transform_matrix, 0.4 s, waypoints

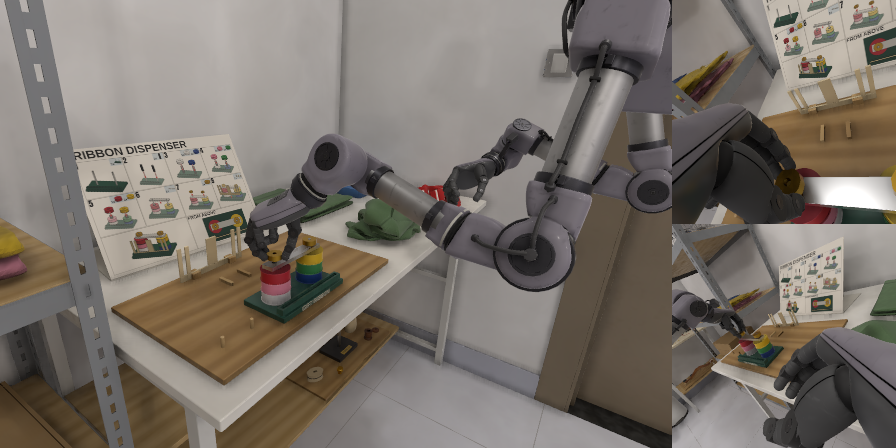R 271 -42 175, -30 82 -50, 94 34 0, 29, tips 15 25 125, 22 69 126, 5 69 125, -13 70 122, -33 70 109. L 486 400 124, 11 -5 -99, -87 -50 -7, 22, tips 15 -25 125, 22 -62 125, 5 -62 125, -12 -43 56, -28 -40 51. Base. Camera 17 890 437, 52 -78 -35, -82 -57 3
right matrix: -0.172 0.940 -0.296 0.271 0.467 0.342 0.815 -0.042 0.867 0.002 -0.498 0.175; gripper: 0.029; thumb: 0.015 0.025 0.125; index: 0.022 0.069 0.126; middle: 0.005 0.069 0.125; ring: -0.013 0.070 0.122; little: -0.033 0.070 0.109
left matrix: 0.490 -0.865 0.107 0.486 -0.867 -0.496 -0.051 0.400 0.097 -0.067 -0.993 0.124; gripper: 0.022; thumb: 0.015 -0.025 0.125; index: 0.022 -0.062 0.125; middle: 0.005 -0.062 0.125; ring: -0.012 -0.043 0.056; little: -0.028 -0.040 0.051
base: 0.000 0.000 0.000

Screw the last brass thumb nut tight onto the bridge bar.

right matrix: -0.171 0.940 -0.294 0.271 0.470 0.340 0.814 -0.042 0.866 0.001 -0.500 0.174; middle: 0.005 0.068 0.125; little: -0.033 0.071 0.109
left matrix: 0.485 -0.874 0.014 0.488 -0.874 -0.485 -0.003 0.399 0.009 -0.011 -1.000 0.123; gripper: 0.007; thumb: 0.016 -0.037 0.122; index: 0.022 -0.057 0.123; middle: 0.005 -0.056 0.123; ring: -0.011 -0.041 0.057; little: -0.027 -0.040 0.051
base: 0.000 -0.001 0.000
